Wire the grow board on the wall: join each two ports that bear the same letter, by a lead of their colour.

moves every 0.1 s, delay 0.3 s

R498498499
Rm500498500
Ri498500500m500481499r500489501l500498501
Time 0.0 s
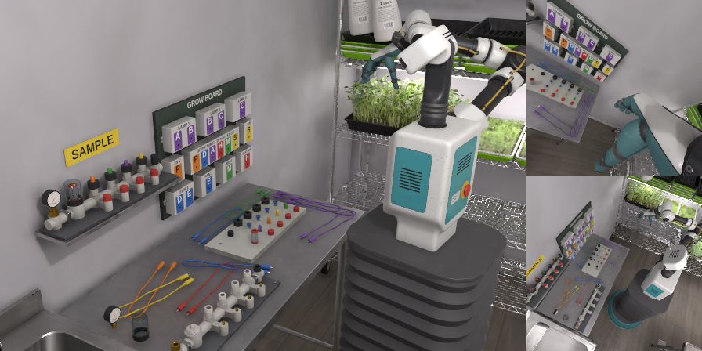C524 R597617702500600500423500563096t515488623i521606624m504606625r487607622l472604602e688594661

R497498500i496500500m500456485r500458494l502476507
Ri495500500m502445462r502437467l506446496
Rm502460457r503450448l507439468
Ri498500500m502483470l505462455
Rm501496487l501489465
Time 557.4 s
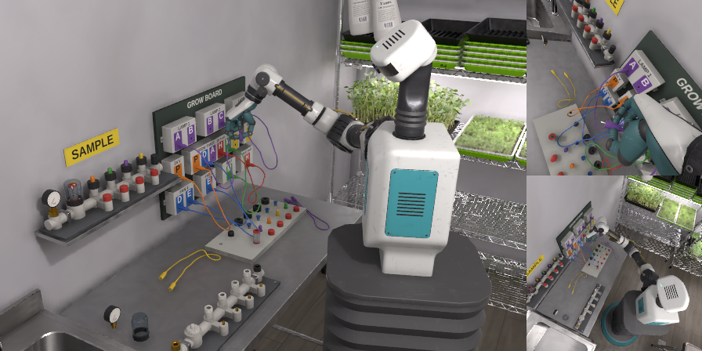C524 R482659681511599495401511499000t518535606i519556608m507545562r490543555l478542550e564644652

R495501506499530505500
R494503506498529506500
R495504506498529507500m500499501
R496506506498529507500
R498507506498529508500
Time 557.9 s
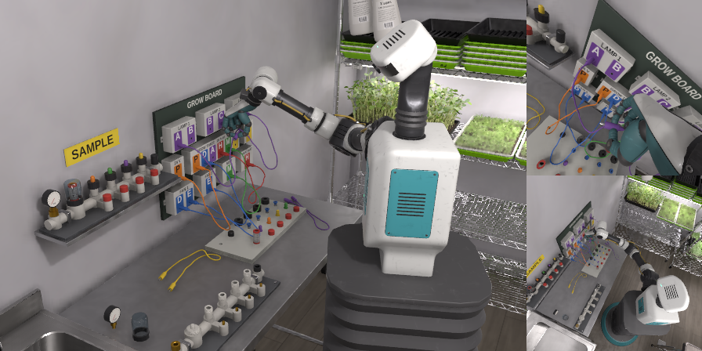C524 R479660685502600492414506551001t517534607i521556608m507546561r490543555l478542550e566647651

R498508506497529508500
R499509507497529508500
R499510507497529509500t504514493i501487492
R500511508498528510500t503513493
R501512509498528510500i501489493
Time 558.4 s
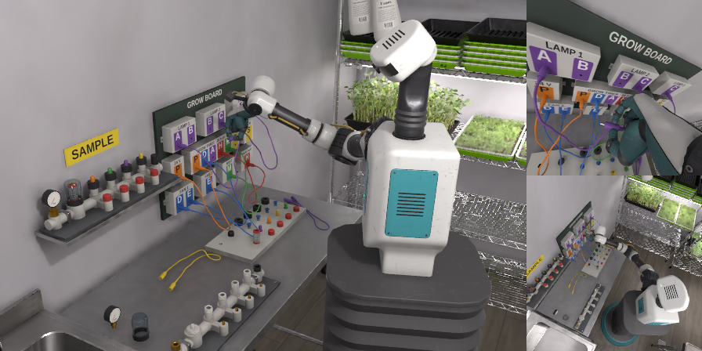C524 R477664689484598491451500587001t517534607i521556608m507545562r490544556l478542551e565654649

R501512510499528511500
R500513511500528511500
R499519513501528510500
R496526516502528510500i500487491
R492534517503527509500t503514492
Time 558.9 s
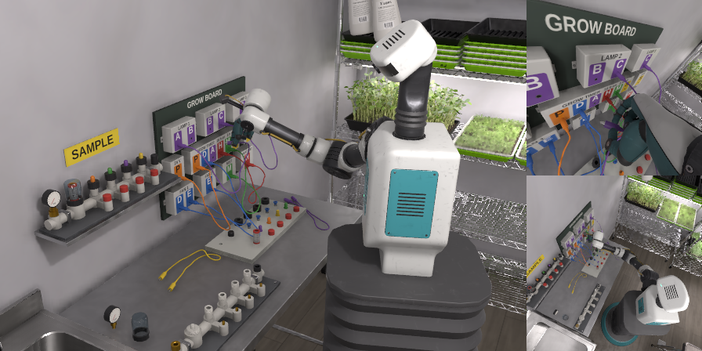C524 R475670695464593500500500600001t518534607i521556608m507545562r490544556l478542551e560663643

R488537517504524507500t503516491i501485490
R487533514504519505500t503519489i503484489
R487523510503511503500t503521487i504482487
R490512507502505502500t503523485i504480485
R492505504t503522486
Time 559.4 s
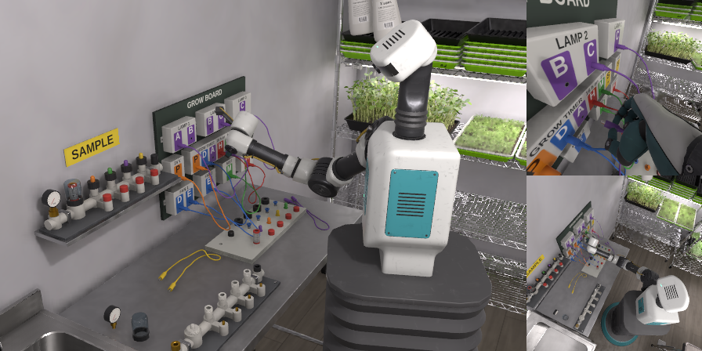C524 R472685704455586523547501588001t519534607i519555608m507545562r490544556l478542551e547672631

R496500502t503520488i504482487
Rt502515492i503486491m500501499r500500499l500500499
Rt502512494i502489494
R501498498
Rm500499501l500500501
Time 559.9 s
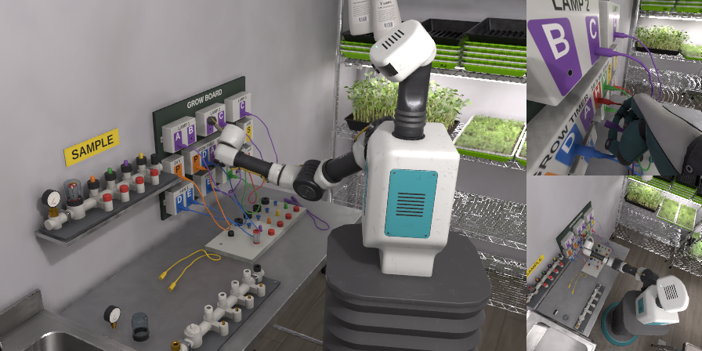C524 R466693709455584530556500583000t519535606i519556608m507545562r490544556l478542551e538671626

hold
hold
R502498498
hold
hold
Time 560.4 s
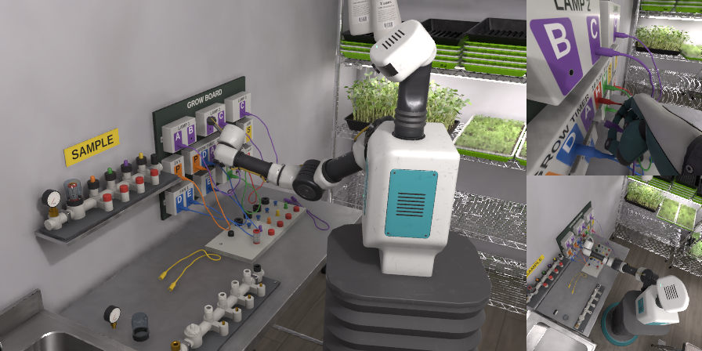C524 R466693709455584530556500583001t519534606i519556608m507545562r490543555l477542551e538671626

hold
R500498500
R498499501500499500500
R496501503500498500500
R495502504500497500500
R494502504
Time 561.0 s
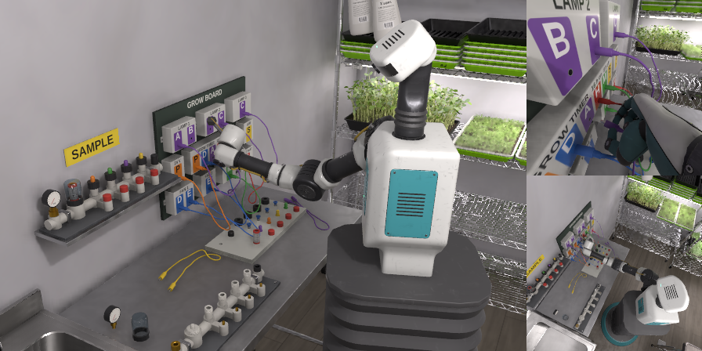C524 R466693709455584530556500583001t519534606i519556608m507545563r490543555l477542551e538671626

R493500503500498499500
R494499503t500513494i503488493r500500501
R495498502
R497497501
R499496500500500501500t501515492i503485491
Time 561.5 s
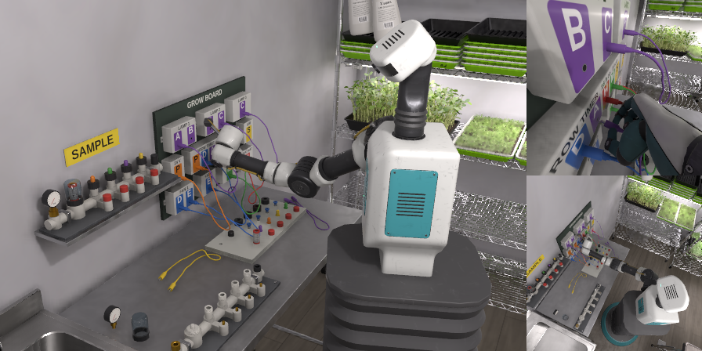C524 R463695711454585528552500585001t519534607i519556608m507545563r490543555l477542551e534668625

R499496499t502518490i504483489
R499495499t502520488i504481487
R499495498t504522486i505480485
R499495498t504524484i505478483
R499495497t505525483i506477482
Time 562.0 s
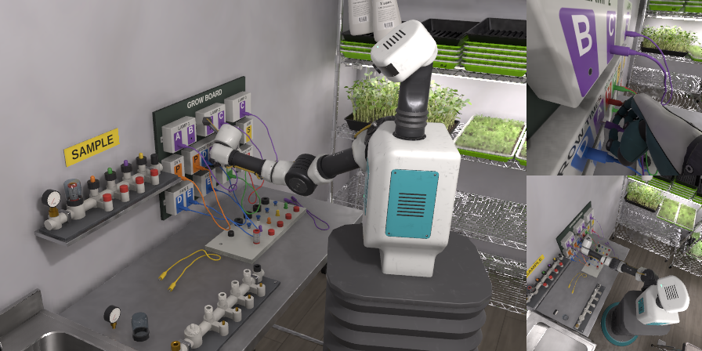C524 R462694712454584528553500585000t517535607i519556608m507545563r490543556l477542551e532666625

R499494497
R499494498
R500495499
R500494499
R500493499
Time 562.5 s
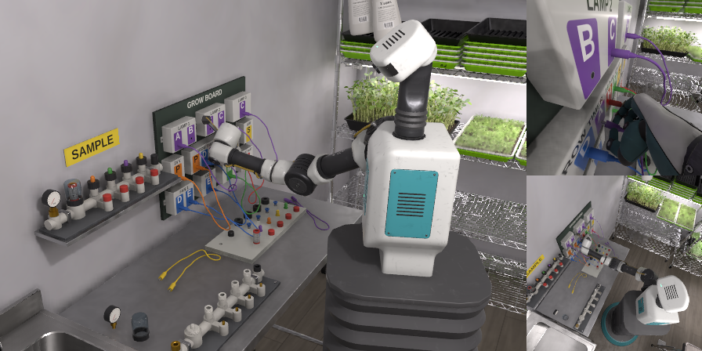C524 R461693712454584528553500585000t517535606i519556608m507545563r490543556l477542551e532666625

R500492499
R500492499
R499493499
R498494500
hold
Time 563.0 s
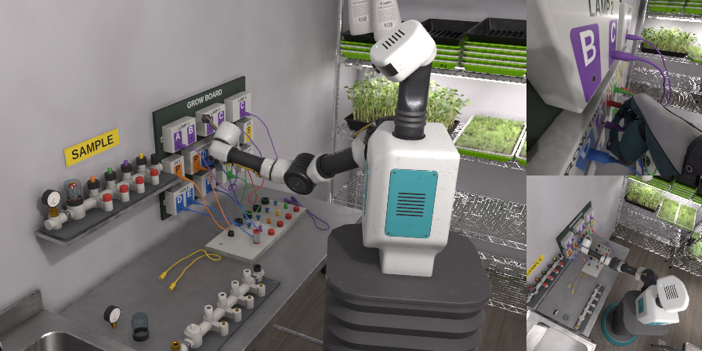C524 R461692712455585528553500585000t516535607i519556608m507545563r490543556l477542551e531665625

hold
hold
R498494498502507502500
R497493497503512503500
R497493496502510503500
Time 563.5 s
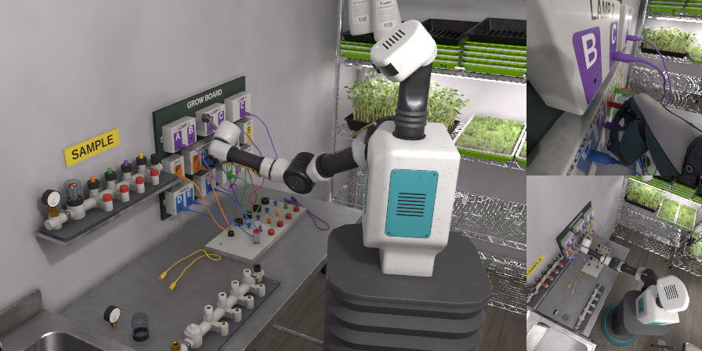C524 R461692712455585528553500585000t516535607i518556608m507545563r490543556l477542551e531665625

hold
R498494499
R498494500
hold
hold
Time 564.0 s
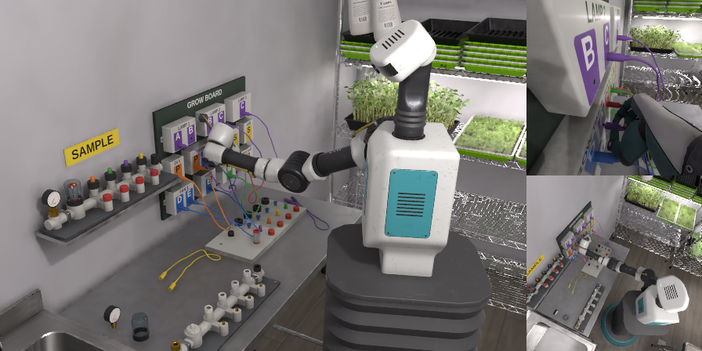C524 R461692712456583535563500578000t515535607i518556609m507545563r490543556l477542551e527663623

hold
hold
R499494499501501501500
R498494499502502502500
R496494501
R493494502
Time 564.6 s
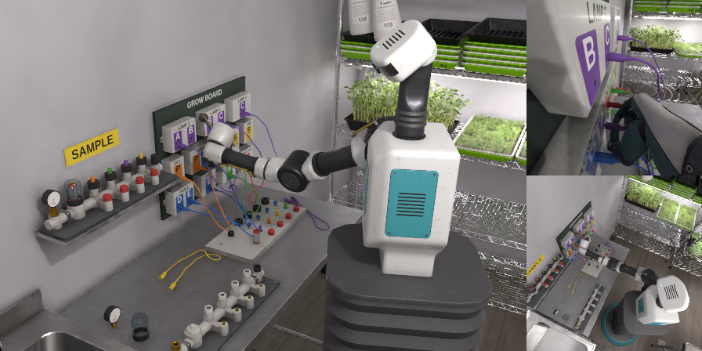C524 R460691712456583535563500578000t515535607i518556609m507545563r490543556l477542551e527662623

R492494503
R492494502
R494495501501499502500t507525482i506475481
R494495502502497503500
R494495502501497501500
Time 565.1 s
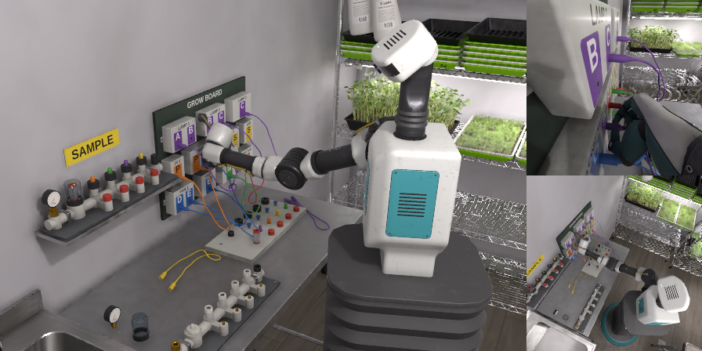C524 R459691713456582537564500577000t514536607i518556609m507545563r490543556l477542551e524659622

R493495502499499498500
R493495501499503498500
R493495500500505500500
R493496500502503503500
R494496501502501504500
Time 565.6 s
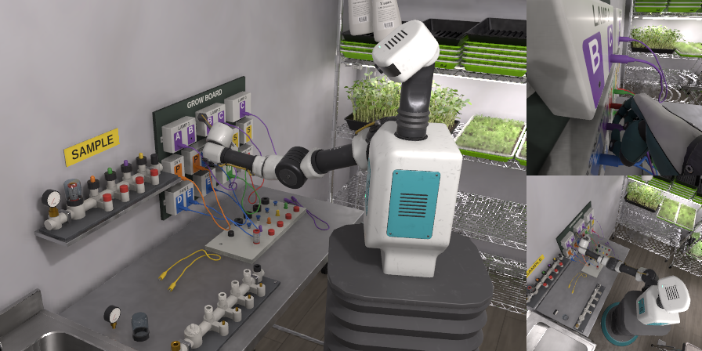C524 R459691713456583536563500578000t512536606i518556609m507545563r490543556l477542551e524658622

R494496501501498502500
R495496501500497500500
R496496500
R498496499
R499496498501499500500
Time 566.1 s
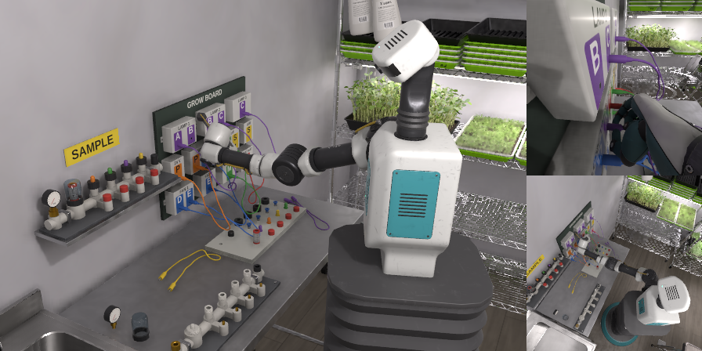C524 R459691713456582538566500575000t512536606i518556609m507545563r490543556l477542551e522657622

hold
hold
hold
R499497499t508522485i505478483m500500501l501499500
R501498500t507512492i503489491m500499505r500500503l501498502
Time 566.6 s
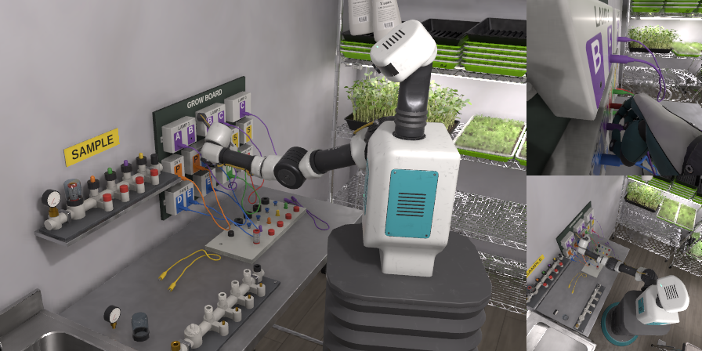C524 R459691713457582537564500576000t512536606i518556609m507545563r490543556l477542551e524659622

Rt506499499i500503498m500498508r500496506l501497506
R501497500t505494501i499508499m500499506r500496507l501498507
R503494499t505493502i499508500r500498508
R507491497t502494502i499506501m500500502r500500506l501500503
R512487493t501497499i500502500m500500504
R516483490t499500499l500500501
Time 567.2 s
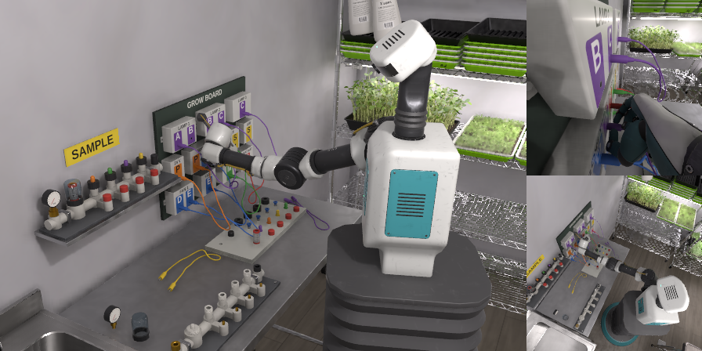C524 R459691713456582537564500577005t517532607i518561607m507543570r490539562l478539557e524660622

R517481489t499501499i500499500r500500499
R516482490
R513485491t500501500
R509490494
R505494496
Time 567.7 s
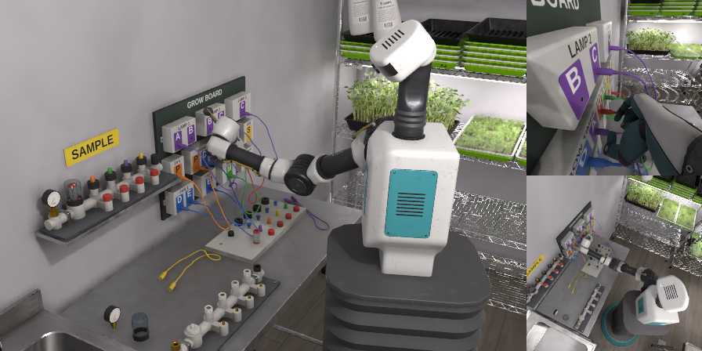C524 R465684710456582537564500577010t518529607i518565608m507543574r490540567l479539560e532666625

hold
hold
R501498499
R502497499t499494500i499506500
R504495498t498485504i498517505
R508493498499499500500t496484508i498517508
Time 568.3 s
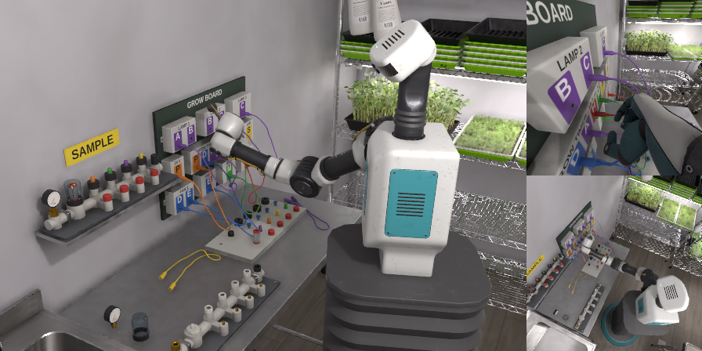C524 R468681708456582537564500577009t518529607i518564608m507543574r490540566l478539560e536668626

R513488496499498500500t497487507i498513507
R519484492499497500500
R526481484500496500500t499496502i500502501
R532481478502498500500t500498501
R537486473506504503500t501499501
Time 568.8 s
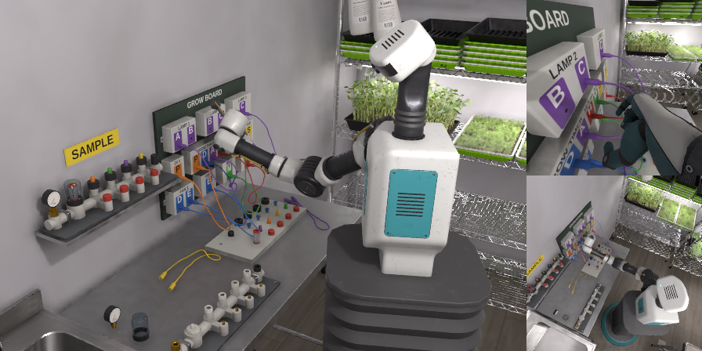C524 R472678707455582536563500578036t514512614i515584616m507543574r490540566l479539560e539669628

R539493472509511507500t501500500
R538497473512514510500
R535498476513515512500
R529498480511513512500
R523497483509510511500
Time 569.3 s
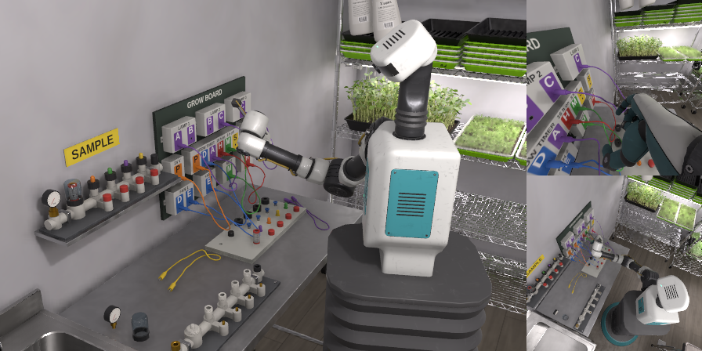C524 R489672696453575546568497573039t515509616i515584617m507543574r490540566l479539560e561673635

R516497488507507508500
R510498492504504505500
hold
hold
hold
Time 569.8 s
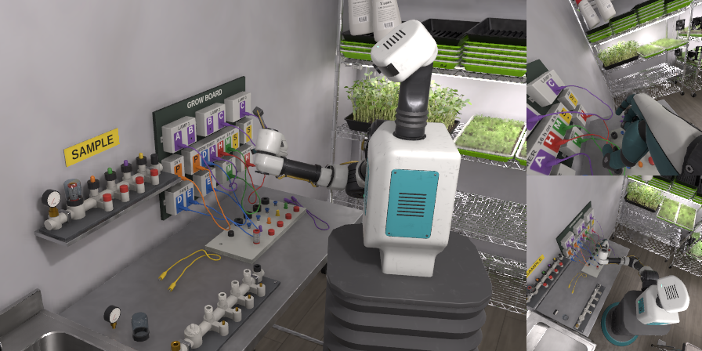C524 R502670689451557566580500559039t515510616i515584617m507543574r490540566l479539560e576676636

hold
hold
R498499498
hold
hold
hold
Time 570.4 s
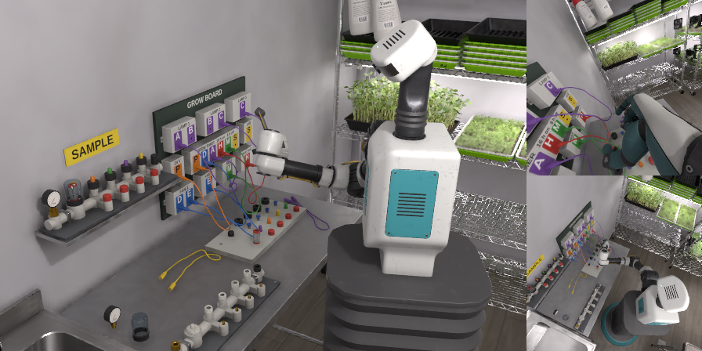C524 R502671688451556567581500559039t515510616i515584617m507543574r490540566l479539560e577675636

B500499500
B498495499
B495489499
B493482498
B491476497
